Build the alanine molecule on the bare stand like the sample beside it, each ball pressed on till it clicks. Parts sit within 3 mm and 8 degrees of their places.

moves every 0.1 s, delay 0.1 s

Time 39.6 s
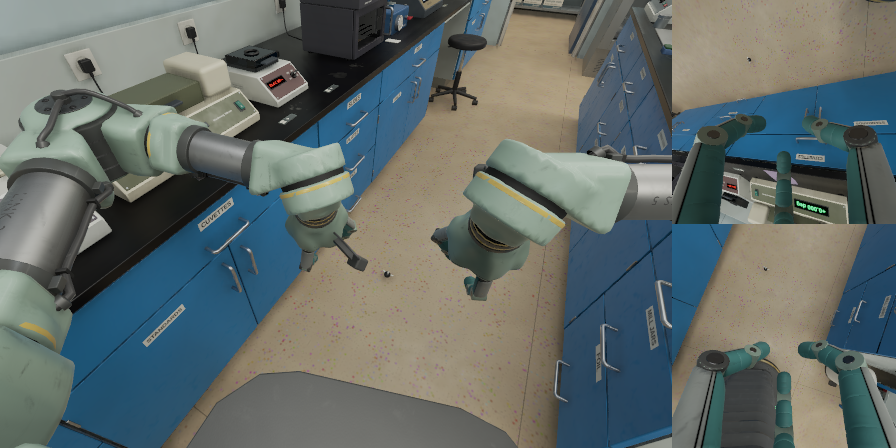C547 R537593327515591539586507450038t500473646i523514647m477514647e597540302 L476603342494591542477539411049t500532646i528484647m472484646e410545323 E506547

hold
hold
hold
hold
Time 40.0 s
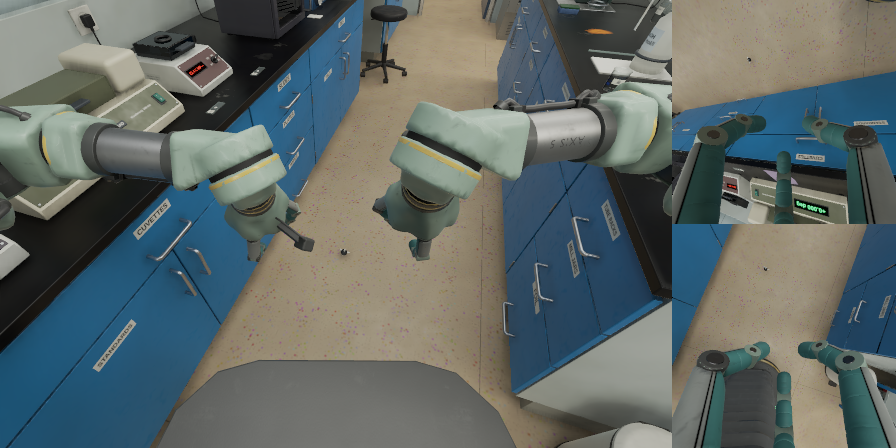C548 R526593331511591541591507459038t500473646i523514647m477514647e589540313 L464603339489591541487539409049t500532646i528484647m472484646e400544314 E500548

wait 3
B501499500
B504498500
B507497500
B510496500
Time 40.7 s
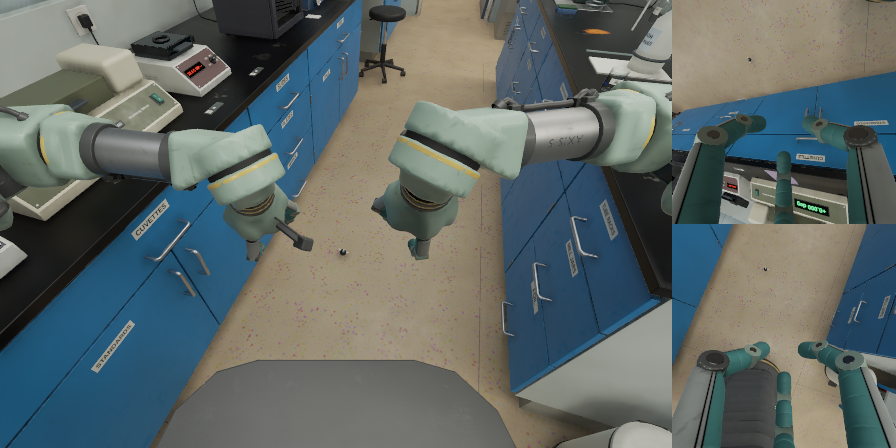C548 R526592331511591541591507459038t500473646i523514647m477514647e589540313 L464603340489591541487540409049t500532646i528484647m472484646e400544314 E500548

B512495500
B516494501
B518492501
B521491501
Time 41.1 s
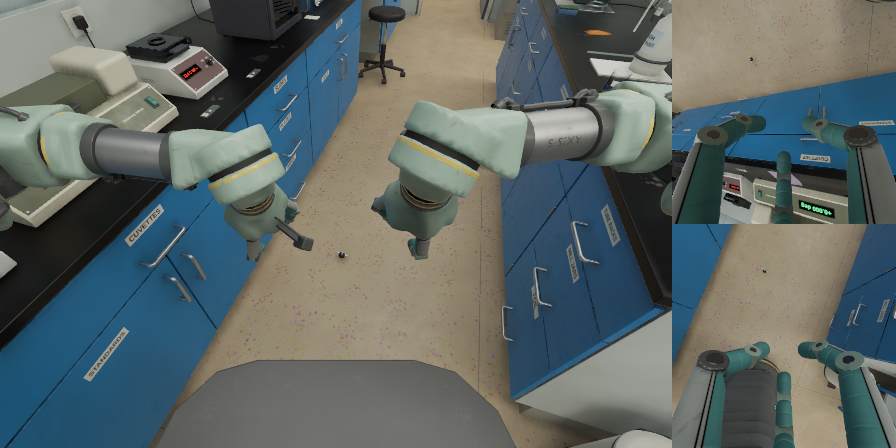C548 R526593332511591541591507459038t500473646i523514647m477514647e589540312 L464603340489591541487539409049t500532646i528484647m472484646e400544313 E500548

B524490500
B527489500
B529488501
B531487501
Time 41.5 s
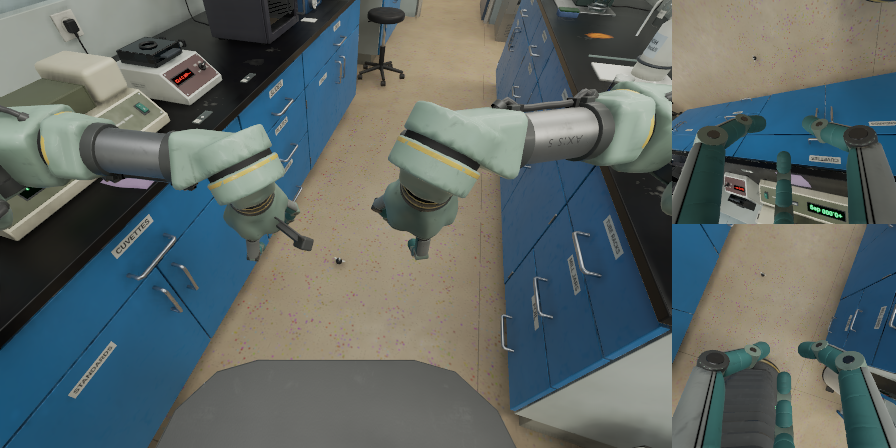C548 R526593331511591541591507459038t500473646i523514647m477514647e588540312 L464603340489591541487539409049t500532646i528484647m472484646e400544313 E500548

B534486501
B537484501
B539484501
B541483501
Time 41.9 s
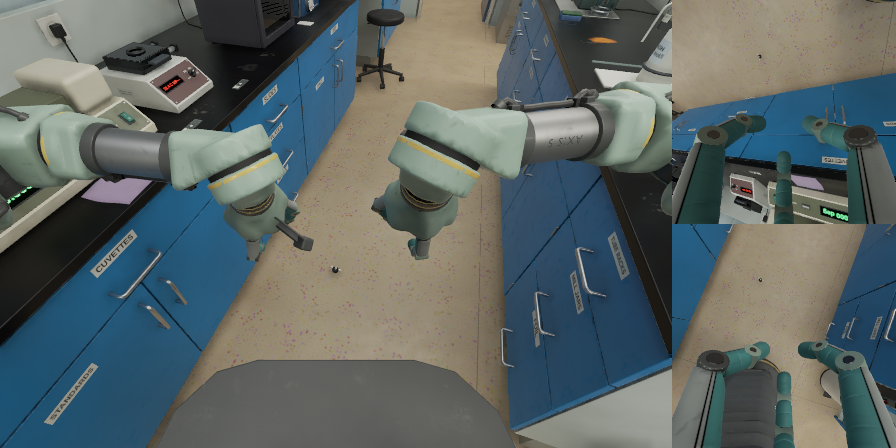C548 R526593331511591541591507459038t500473646i523514647m477514647e588540311 L464603340489591541487539409049t500532646i528484647m472484646e400544312 E500548

B543482501
B545481501
B547480501
B549479501
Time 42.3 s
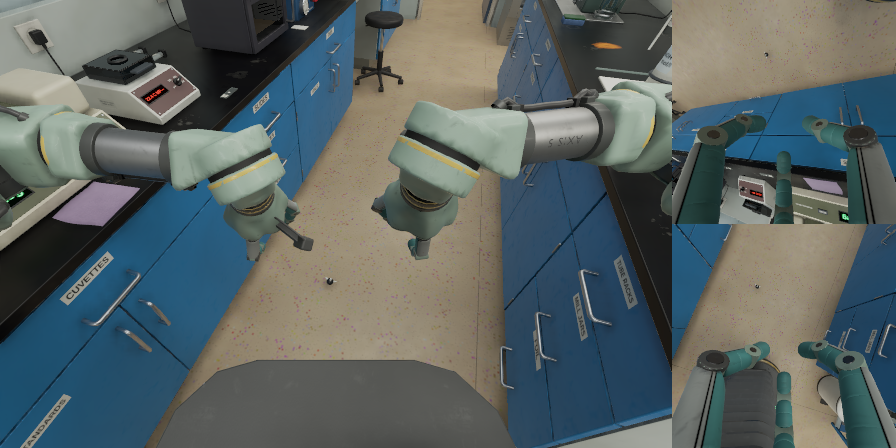C548 R526593331511591541591507459038t500473646i523514647m477514647e588540311 L464603339489591541487539409049t500532646i528484647m472484646e399544312 E500548

B551478501
B553478501
B554478501
B555477502
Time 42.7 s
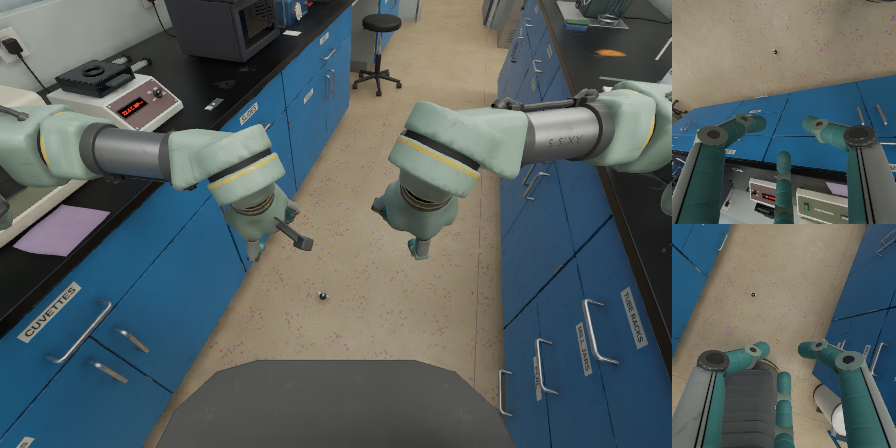C548 R526593331511591541591507459038t500473646i523514647m477514647e588540310 L463603340489591541487539409049t500532646i528484647m472484646e399544311 E500548

B557476502
B558476502
B559475501
B560475501
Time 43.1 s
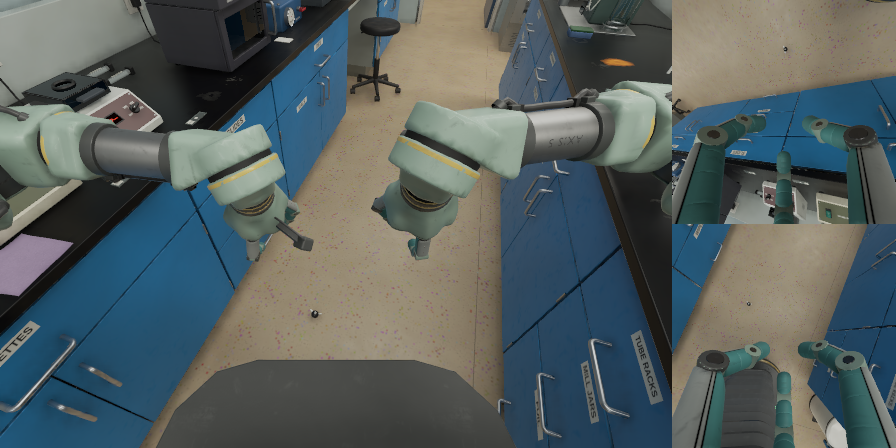C548 R526593331511591541591507459038t500473646i523514647m477514647e588540310 L463603339489591541487539409049t500532646i528484647m472484646e399544311 E500548

B561474501
B561475502
B561474502
B562474502
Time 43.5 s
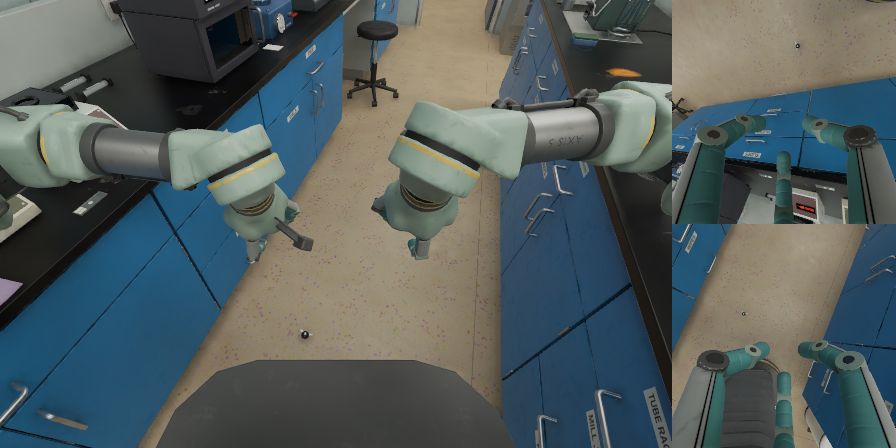C548 R526593331511591541591507459038t500473646i523514647m477514647e587540310 L463603339489591541487539409049t500532646i528484647m472484646e399544311 E500548

B562474501
B563474501
B563474501
B562474502
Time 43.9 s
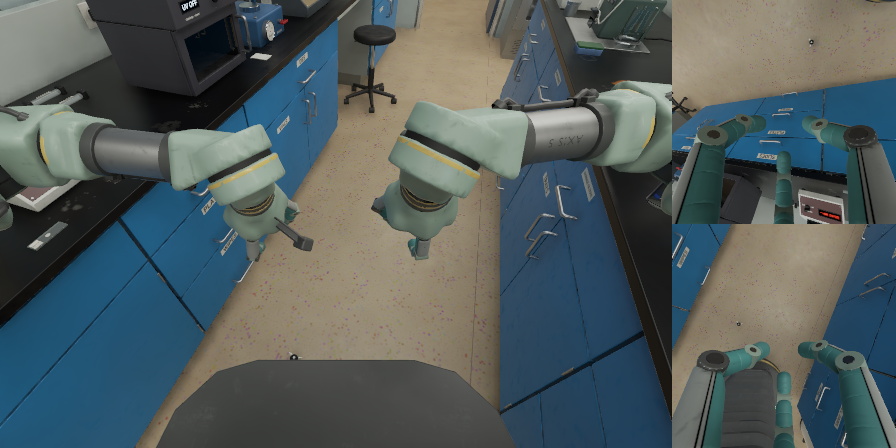C548 R526593331511591541591507459038t500473646i523514647m477514647e587540310 L464603339489591541487539409049t500532646i528484647m472484646e399544311 E500548

B561474502
B561474502
B561474501
B561475501
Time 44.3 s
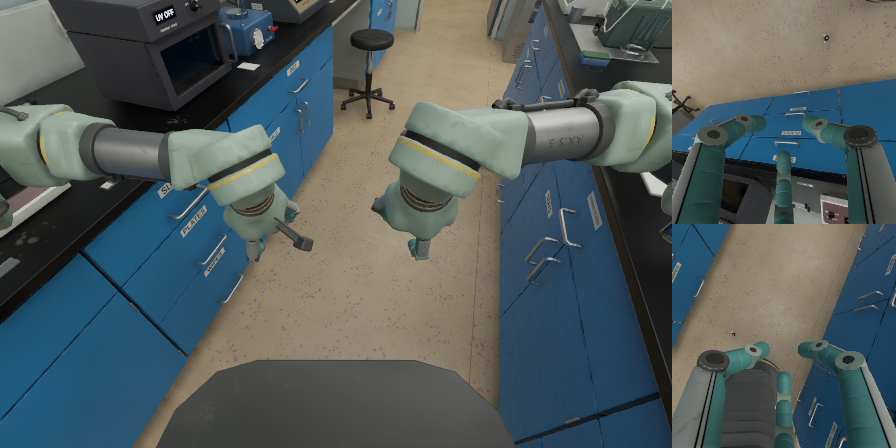C548 R526593331511591541591507459038t500473646i523514647m477514647e588540310 L463603339489591541487539409049t500532646i528484647m472484646e399544311 E500548

B560475501
B558476502
B557476502
B556477501
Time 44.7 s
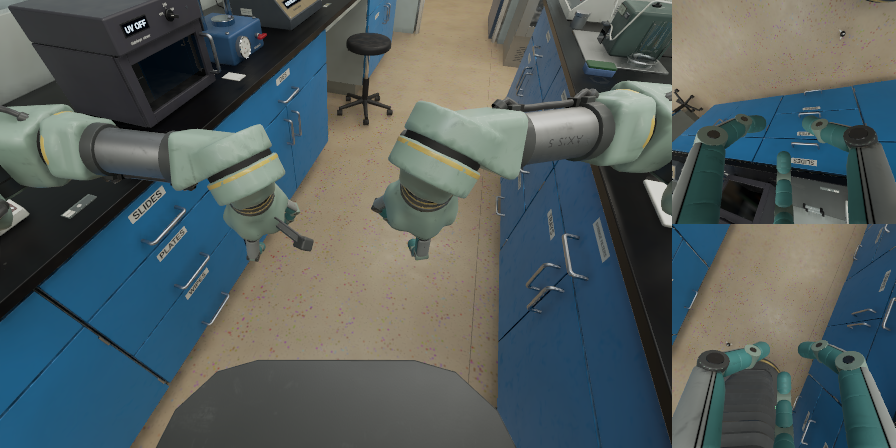C548 R526593331511591540591507459038t500473646i523514647m477514647e588540309 L463603339489591541487539409049t500532646i528484647m472484646e399544311 E500548

B555477501
B553477501
B552478502
B550479501
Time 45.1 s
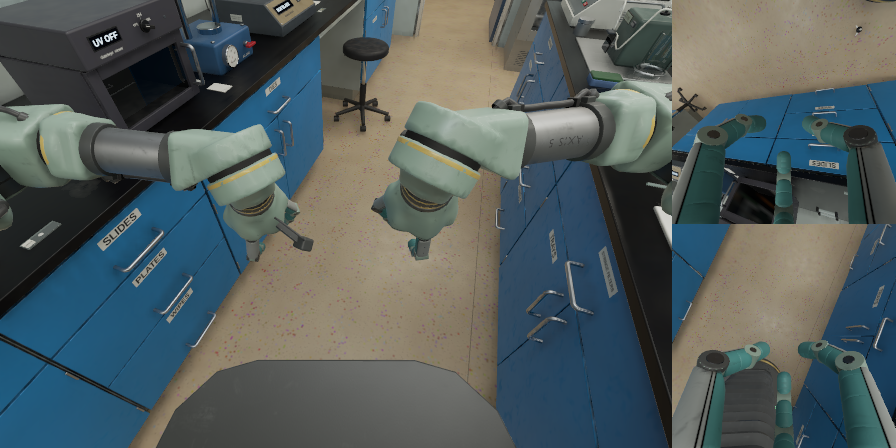C548 R526593331511591541591507459038t500473646i523514647m477514647e588540310 L464603339489591541487539409049t500532646i528484647m472484646e399544311 E500548

B548480501
B546481501
B544482501
B542482501
